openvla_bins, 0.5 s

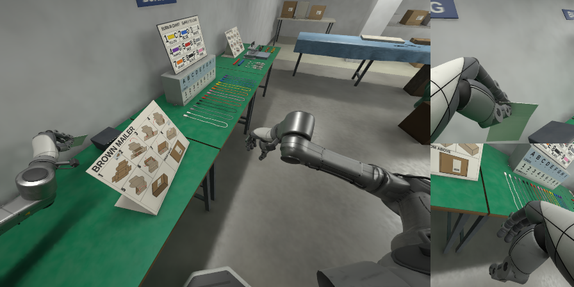R 167 37 648, 0 71 71, -50 -61 61, 48, tips 13 19 134, 25 83 135, 6 83 135, -11 84 131. L -595 -19 632, -19 -16 97, 45 86 23, 0, tips 17 -43 133, 22 -53 135, 6 -55 135, -12 -54 130. Base. Head -8 45. Camera 1449, 0 -70 -71

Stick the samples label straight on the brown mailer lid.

127 128 127 128 128 128 117 128 128 128 128 128 128 128 128 128 128 128 128 127 129 127 128 128 128 0 127 128 127 128 126 129 128 128 128 128 128 128 53 161 162 128 128
